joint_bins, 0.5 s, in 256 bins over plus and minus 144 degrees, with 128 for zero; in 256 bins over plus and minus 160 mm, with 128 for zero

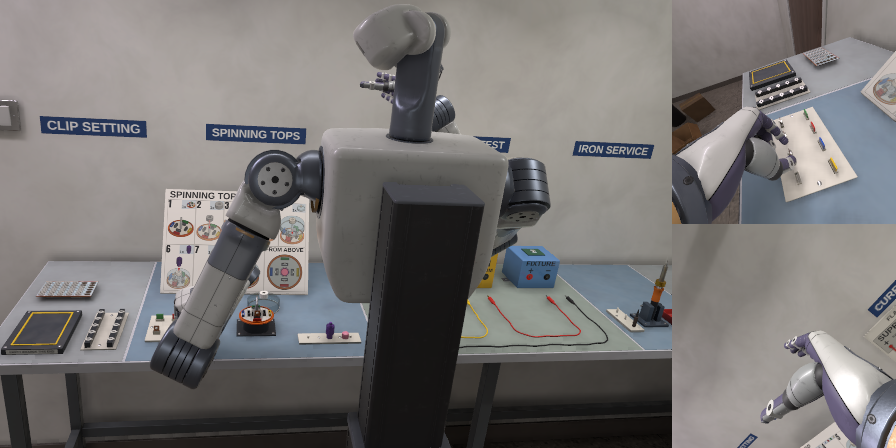R joints 51 16 -27 126 11 -66 119, 570 -32 1430, 50 86 11, 86 -51 8, 96, tips 15 -12 123, 21 106 124, 4 106 125, -13 107 122, -28 104 102. L joints -18 25 -6 118 -22 -90 116, 384 403 852, 39 6 -92, 8 -100 -4, 10, tips 15 -29 124, 15 -65 125, 7 -44 74, -10 -40 66, -21 -39 59. Torso joints 808. Base. Camera -884 260 1594, 92 -14 -35, -13 -99 8

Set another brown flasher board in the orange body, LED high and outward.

128 128 128 128 128 128 128 255 128 128 128 128 128 128 128 128 128 128 128 128 128 128 128 128 128 128 126 128 129 128 27 128 128 128 128 128 128 128 128 128 128 128 128 128 128 128 128 128 128 128
